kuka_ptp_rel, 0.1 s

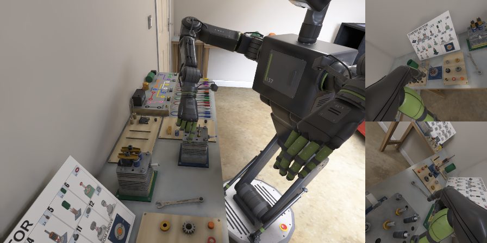R joints 107 37 -121 110 82 -27 4, 470 -55 150, 18 -3 -98, 32 95 3, 59, tips 18 -2 124, 15 100 125, 7 44 74, -10 40 66, -21 39 60. L joints 54 71 -16 123 76 -102 37, 405 344 339, 0 0 -100, -100 0 0, 96, tips 15 12 123, 21 -106 124, 4 -106 125, -13 -107 122, -28 -104 102. Torso joints 444. Base. Camera 780 530 652, -36 -74 -56, -90 43 2

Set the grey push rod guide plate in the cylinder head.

R: GRIP(71.5)
